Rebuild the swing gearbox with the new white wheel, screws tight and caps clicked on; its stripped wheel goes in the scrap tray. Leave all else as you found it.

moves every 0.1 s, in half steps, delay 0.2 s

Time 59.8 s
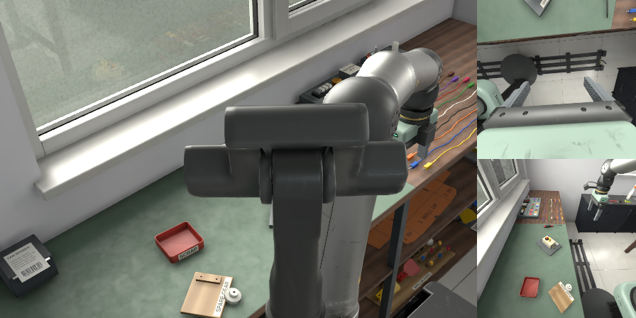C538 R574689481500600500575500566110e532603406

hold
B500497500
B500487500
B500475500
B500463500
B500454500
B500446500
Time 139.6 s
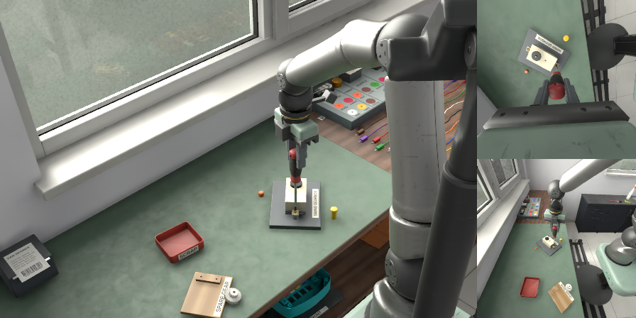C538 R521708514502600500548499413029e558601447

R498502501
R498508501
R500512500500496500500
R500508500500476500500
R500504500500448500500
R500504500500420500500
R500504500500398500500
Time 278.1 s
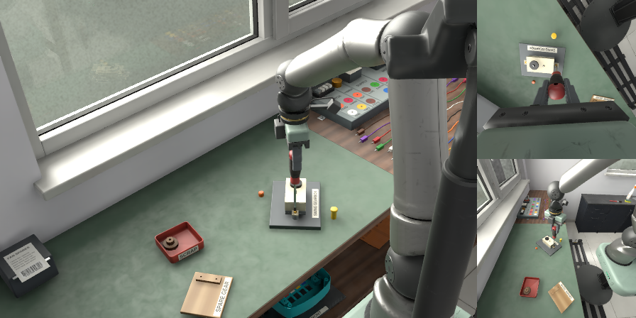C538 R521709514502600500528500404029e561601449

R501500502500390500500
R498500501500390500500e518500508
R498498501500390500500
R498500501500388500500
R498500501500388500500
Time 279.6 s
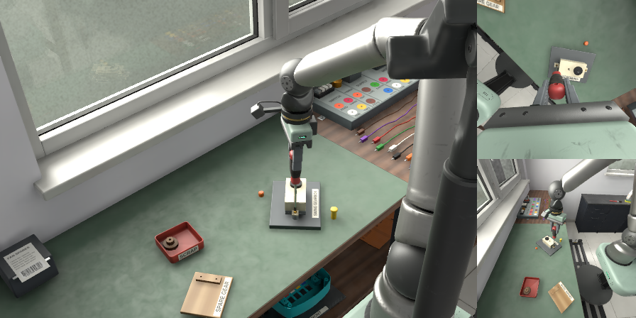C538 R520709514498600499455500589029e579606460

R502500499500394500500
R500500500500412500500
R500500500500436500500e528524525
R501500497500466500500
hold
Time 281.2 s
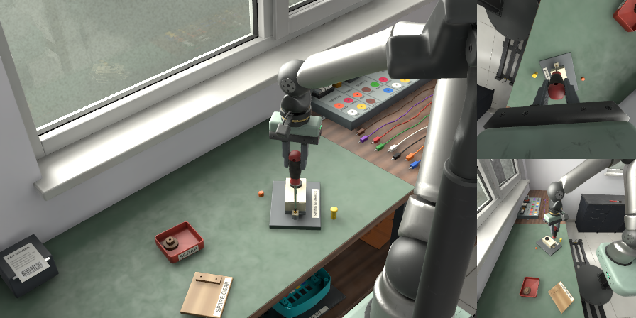C538 R520710514500600498408501540029e588613469

R500506500501604502500
R498506501501612502500
R498506501500614500500
R498506501500614500500e464484476
R498506501501616502500
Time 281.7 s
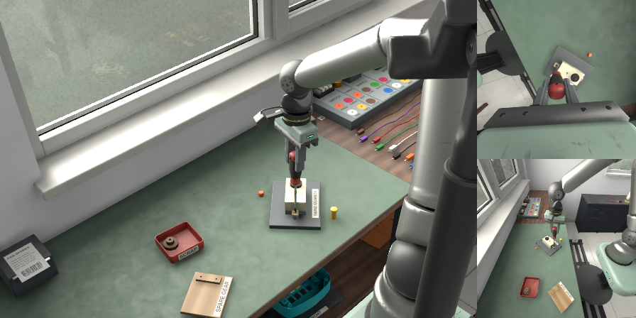C538 R520710514498600499472500596029e578606460

R499506503501616502500
R498506501500614500500
R500506500501614502500
R500506500501614502500e480494489
R501506502499614503500
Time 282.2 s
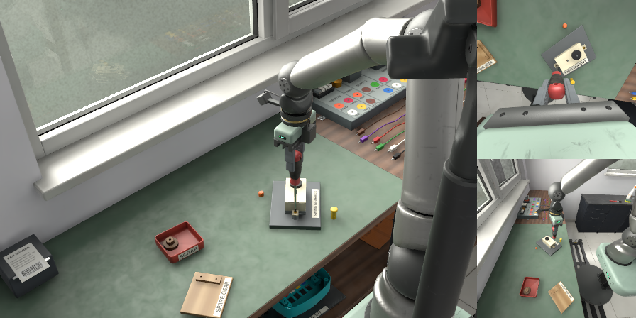C538 R520710514499600502580499561029e569603454

R501506502499614503500
R500506500501616502500
R500506500500616500500
R500506500501614502500
R500506500501614502500e490500498
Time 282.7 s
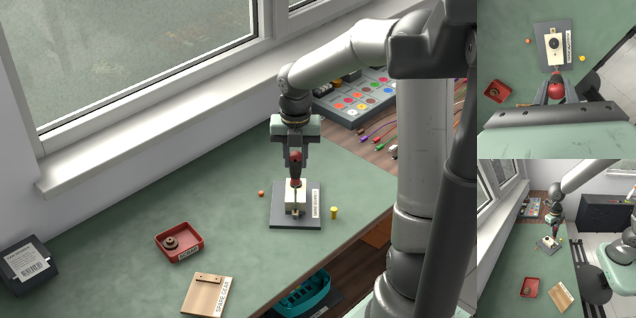C538 R521710514501600502590499457029e563602451

R500506500501616502500
R500506500501616502500
R497506499502614499500
R497506499500610500500
R500506500501592502500
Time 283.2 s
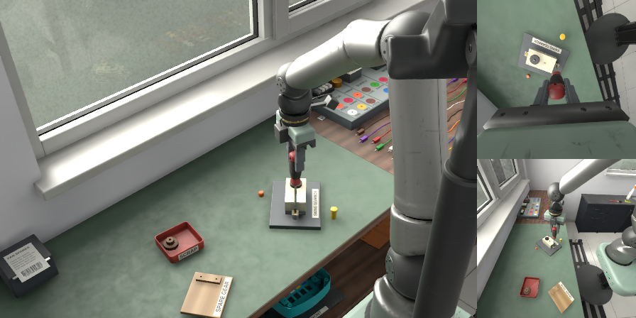C538 R521710514503600500515500401029e559602450

R500506500501566502500
R500506500503536501500
hold
hold
hold
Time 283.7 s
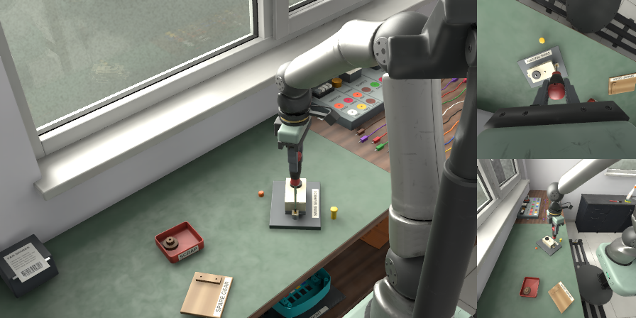C538 R521710514502600499464500407029e558601449

R498500501500492500500
R498494501500480500500
R500492500501464502500
R501494502501446502500e513498501
R501500502500422500500
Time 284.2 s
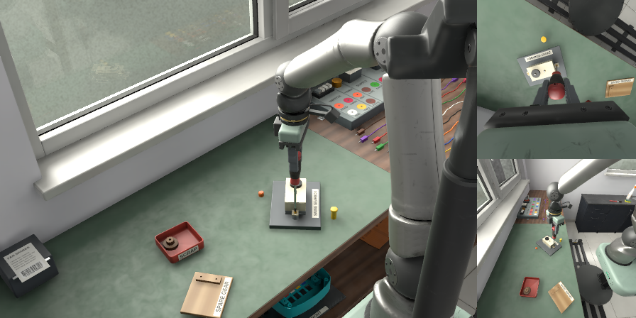C538 R521709514502600500485500401029e558601449

R501500502500400500500
R498500501500392500500
R498500501500390500500
R500500500500390500500
R500498500500388500500e518502506
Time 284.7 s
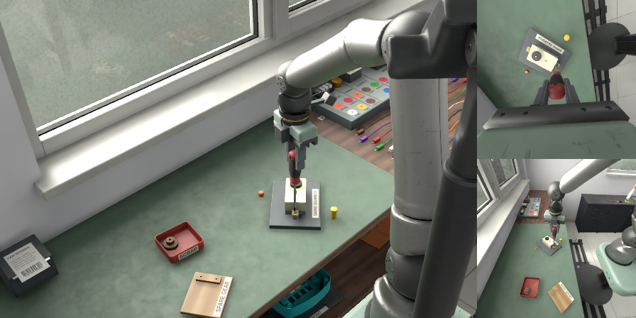C538 R521709514501600502573500432029e561601450

R498500501500388500500
R498500501500390500500
R498500501500390500500
R500500500500390500500e521504513
R500500500500388500500
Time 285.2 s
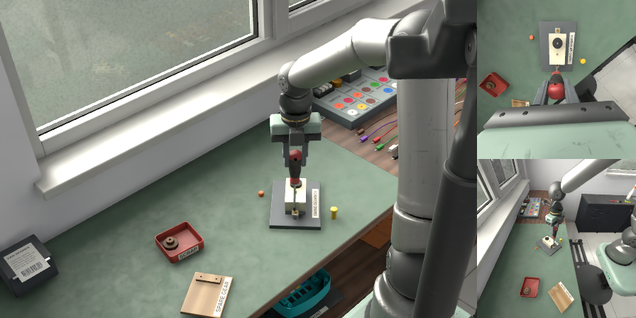C538 R520709514499600502595500531029e565602451

R499500498500388500500
R499500498500390500500
R500498500500390500500e529510518
R500498500500388500500
R502500499500390500500
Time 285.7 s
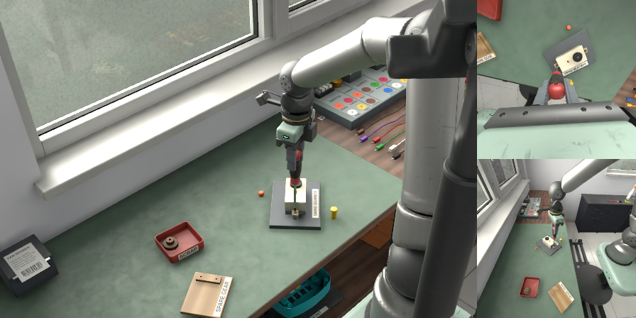C538 R520709514498600500518501598029e572603455

R499500498500390500500e534514525
R501500497500388500500
R502500499500390500500
R502500499500394500500e541526531
R500500500500412500500
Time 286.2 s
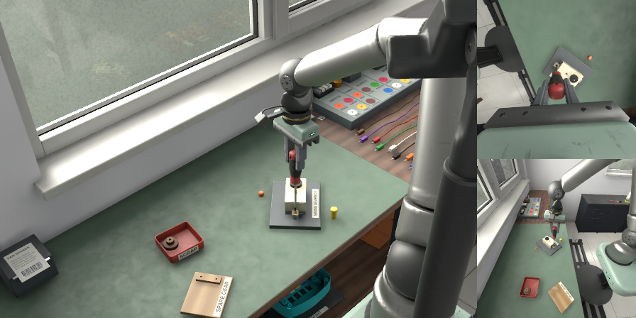C538 R520709514499600498422500563029e581608462

R500500500501436502500
R499500498500466500500
R500500500500490500500
hold
hold
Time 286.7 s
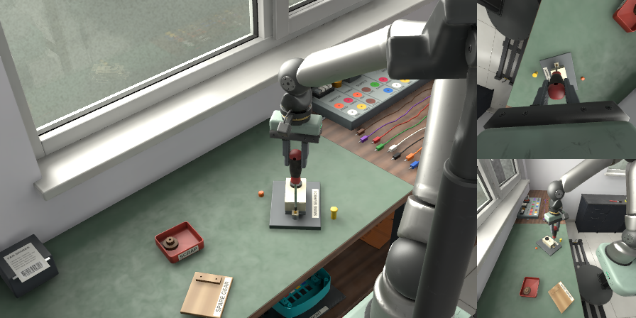C538 R520709514499600498404500527029e587612467

R502502499
R503504497
R501506497
R500510500500504500500
R500508500499528498500
R500506500500554500500
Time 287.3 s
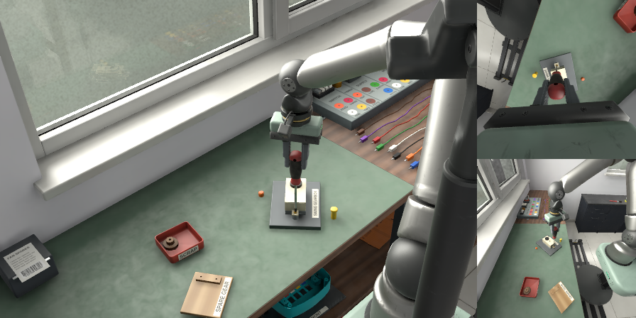C538 R521710513499600498404500529029e587612467

R502506499500572500500
R500506500500584500500
R500506500499588498500
R500508500499588498500e472486485
R501508502500588500500
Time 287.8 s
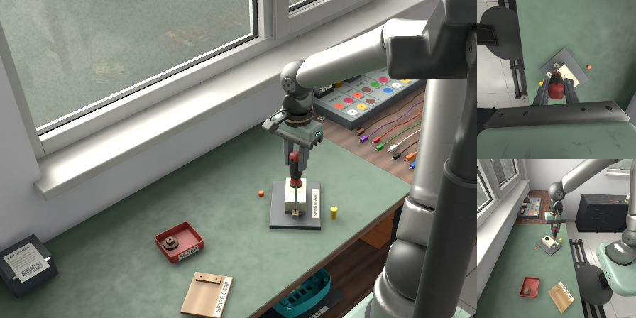C538 R521710513498600499437500578029e579607461

R501508502498590501500
R500508500499592498500
R500508500499588498500
R501500502500474500500
hold
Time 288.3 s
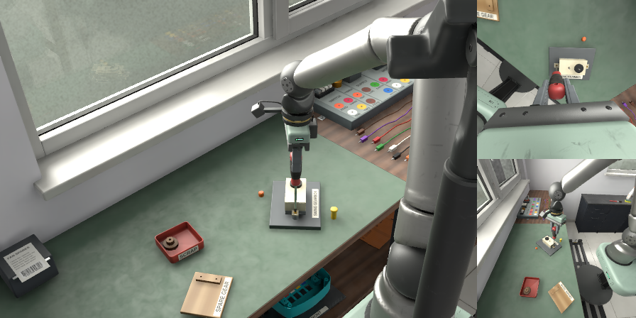C538 R520710514498600501521500598029e572604456

hold
hold
R500500500500498500500
R500496500
R500486500
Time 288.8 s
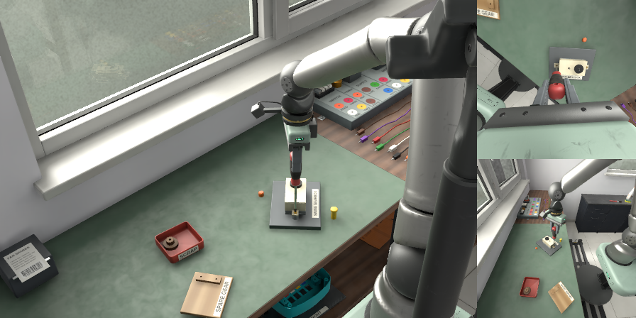C538 R520710514498600500496500600029e574604457

R500472500e505494487
R500454500
R503458503
R510468509500504496500
R523480519501508493500
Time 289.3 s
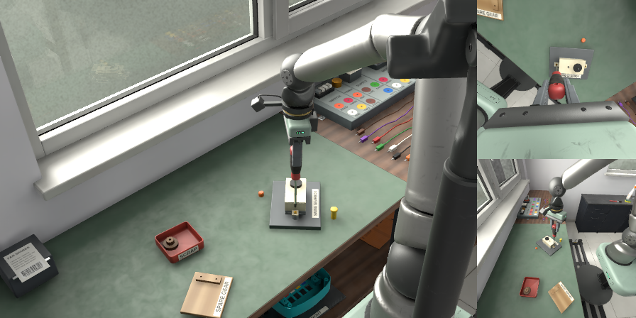C538 R521703514497600500495500600029e574602453

R539492532499514487500
R556502546499520483500
R567514557498524479500
R575518560497526477500
R578524563496528476500e509534563
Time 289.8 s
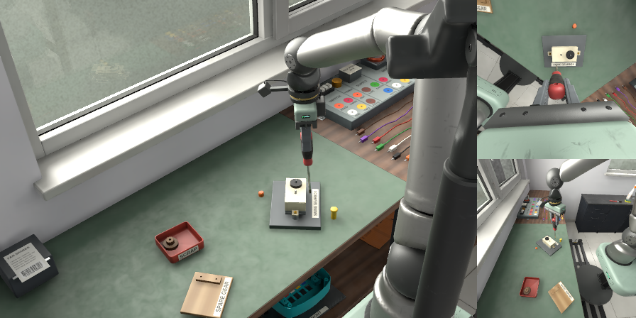C538 R533701524511599498511501599029e574605459

R577526561496528476500e510540565
R577528561495528476500
R577526561493528477500
R575528562491526478500
R574532558491526478500
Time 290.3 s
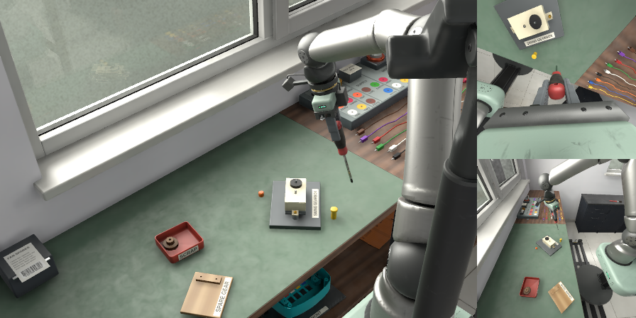C538 R555708542531594487537501593029e576616477

R570534555489526479500
R564536551490524480500
R549538540492518486500
R534536525494512492500
R518530512498506494500e507532521
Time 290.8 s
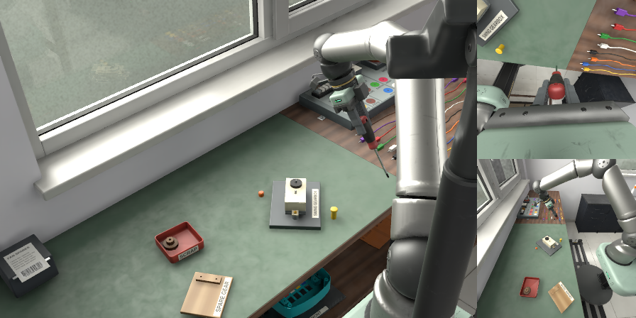C538 R572717555542586470557501582029e575635494

R506520504
R501508502
hold
hold
R499506498500500500507
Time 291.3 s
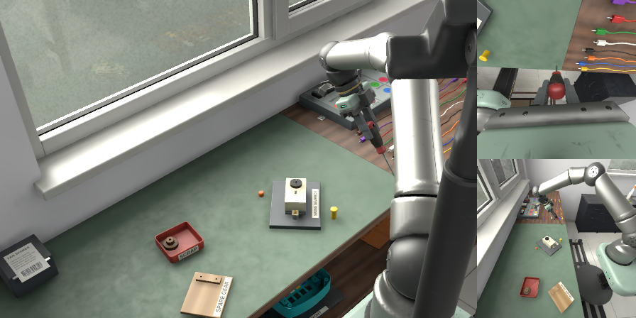C538 R575722558543584467560500580029e576639498

R498512501
R493518505
R485522511
R475530519
R469542524
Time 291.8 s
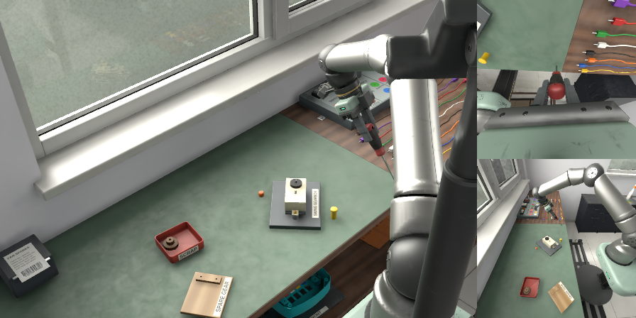C538 R574725559544583467560500580029e574642500

R469550524
R471556523
R472558522
R475558519
R478560515
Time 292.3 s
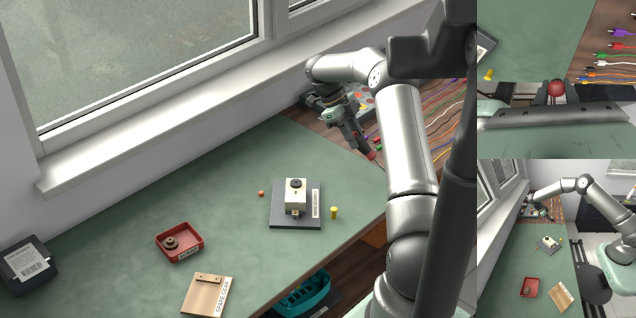C538 R566737565544583466560500580030e567655506

R484558513
R489550511
R492538508
R495526504
R496518502
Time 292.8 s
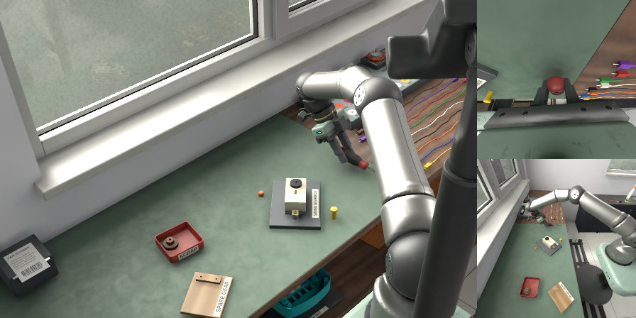C538 R562751568544583466560500580030e563667510

R499510503
hold
hold
R500500500500500500500
hold
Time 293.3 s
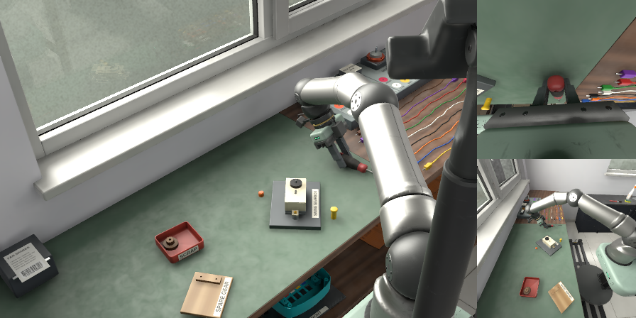C538 R561754568545583466560500580029e563668510

hold
hold
R500500500500500500517
hold
hold
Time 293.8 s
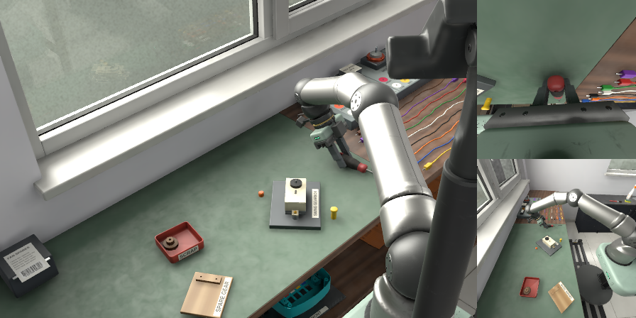C538 R561754568545583466560500580041e562668510

hold
hold
hold
R500492500501500502500
R498482501502500504500
R501466502
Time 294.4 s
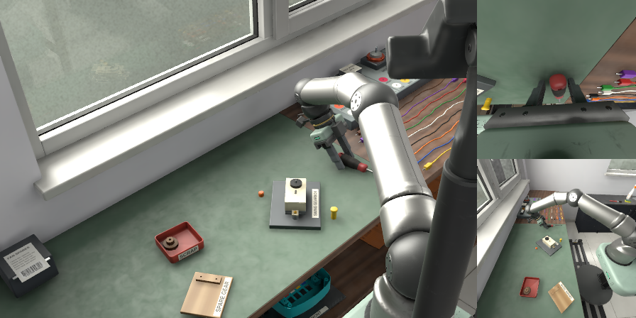C538 R561753568544583466560500580046e563667510

R500454500
R495456498501502502500
R489466494501504502500
R475474487504512505500
R457476481508520508482
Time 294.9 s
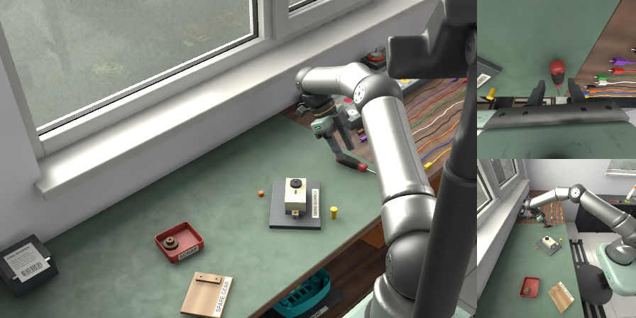C538 R560744568542584467561501579046e564660508

R445482473509526511500
R438490469512528513500
R435494468513530510500
R433496469513532510500e507466484
R436498470515530511500
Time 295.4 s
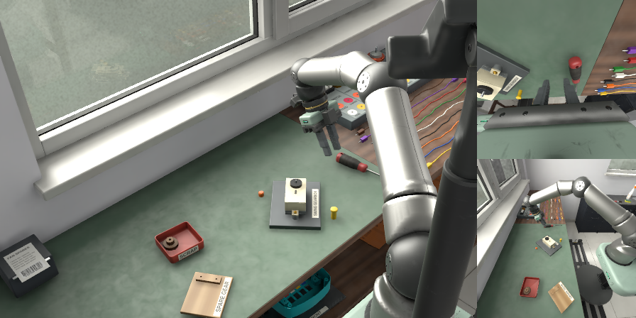C538 R547739562528590467576500565028e564650504

R438500471515530509500
R434500471515530509500
R434500471516530508500
R438500471516530507500
R438502471515530505500
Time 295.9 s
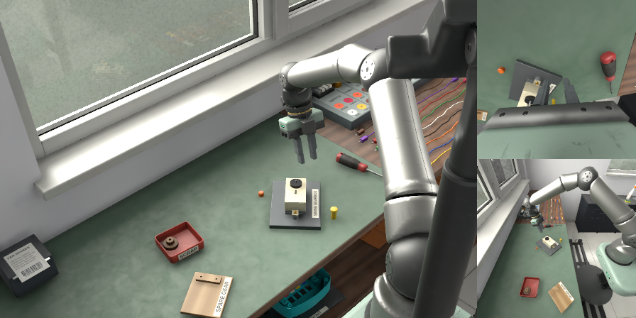C538 R527739552509597476593500536028e563639498

R437502472517532504500
R437502474517530504500
R439506473517530504500e473476477
R441510472516530502500e469480478
R449514476515526500500
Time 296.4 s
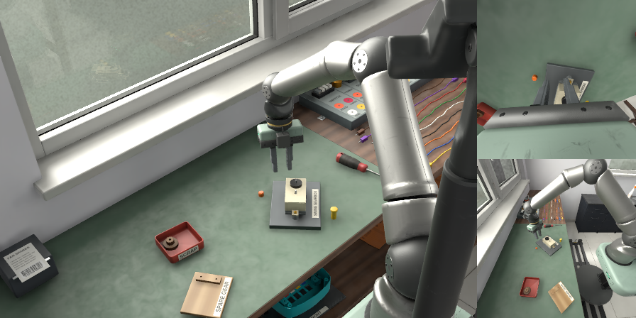C538 R511739545501599489599500510028e556631491

R460520482513520499500
R476520488506512500500
R490518496503506501500
R497512499
hold
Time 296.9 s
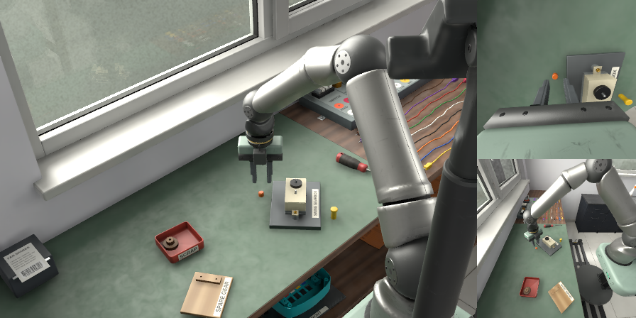C538 R500744540500600500600500491028e548629488

hold
hold
R498510501
R498522501
R500534500
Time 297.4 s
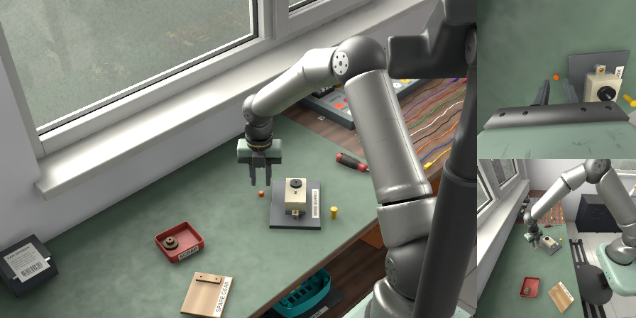C538 R500746540500600500600500491028e548630489

R500540500
R498534501
R500520500
hold
R500502500
